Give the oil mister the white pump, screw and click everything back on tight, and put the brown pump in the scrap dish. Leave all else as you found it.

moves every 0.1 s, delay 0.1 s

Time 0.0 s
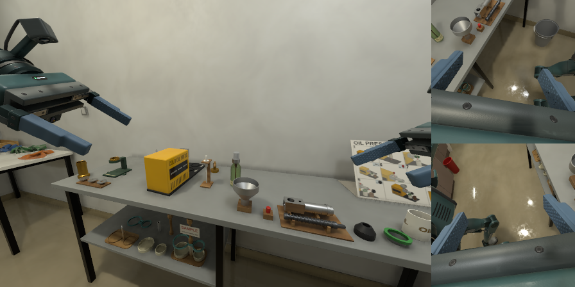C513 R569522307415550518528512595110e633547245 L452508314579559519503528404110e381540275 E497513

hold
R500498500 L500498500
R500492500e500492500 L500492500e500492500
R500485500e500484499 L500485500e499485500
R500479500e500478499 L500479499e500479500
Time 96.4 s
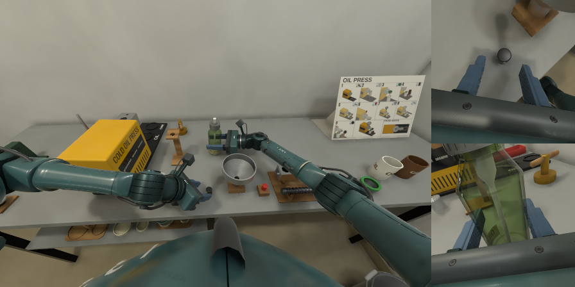C543 R491606370403516517518500598057e575581293 L491613313547579540565500424046e391558292 E503543

L511519509e513508508
L509516508
L505509506
hold
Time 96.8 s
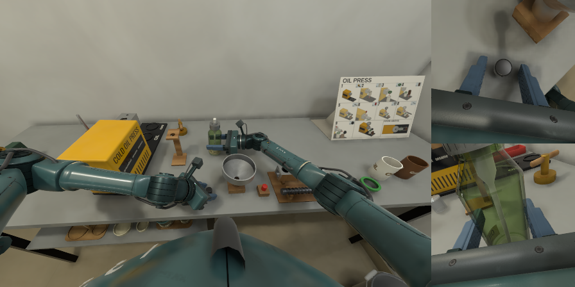C543 R491606370403516517518500598057e574581293 L494620317547579540565500424046e395561295 E503543

L500500501
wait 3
L500501500500500500460
L500501501500500500460
L500500501500500500460
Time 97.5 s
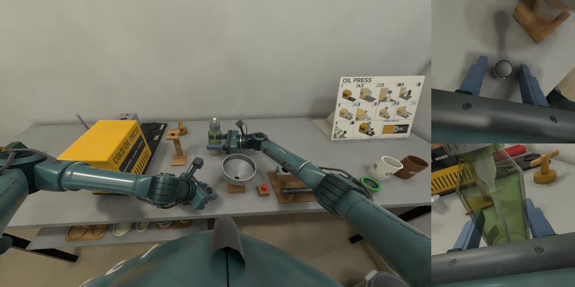C543 R491606370403516517518500598057e574581293 L494620317547579540565500424040e395562295 E503543

L500500501500500500465
hold
hold
L500493501
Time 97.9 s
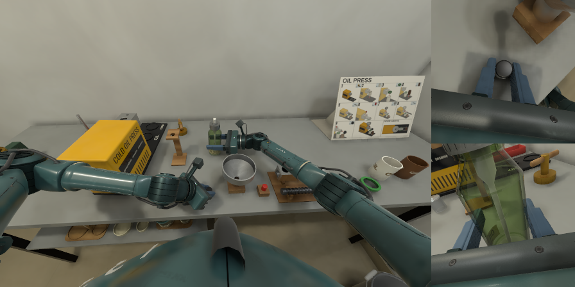C543 R491606370403516517518500598057e574581293 L494619317547579540565500424022e395562295 E503543

L499480502499499500500
L495469510499495500500
L489464522500490500500
L486463531500486500500e497476504
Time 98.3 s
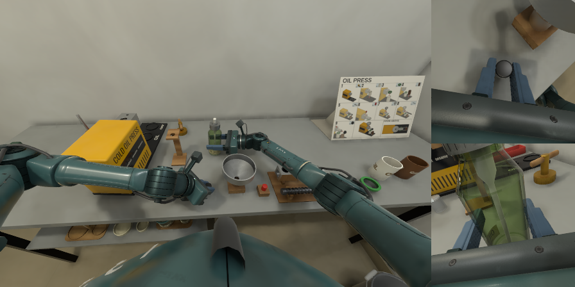C543 R491606370403516517518500598057e574581293 L493610319545579542569500427021e394555296 E503543

L485463536500483501500
L488463538500481501500
L493463537500480500500
L500464536500481500500
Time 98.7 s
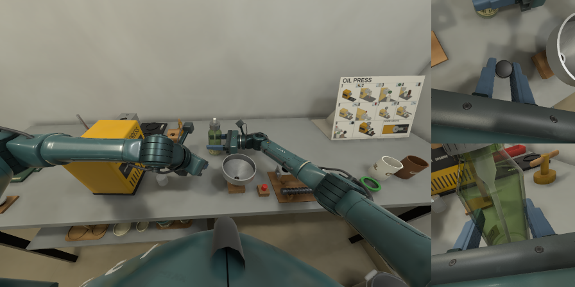C543 R491606370403516517518500598057e575581293 L487593334532579552585500448021e396546299 E503543

L507464536500481500500e527481520
L513464534500481500500e536477523
L519464532500481500500
L520468528500483500500
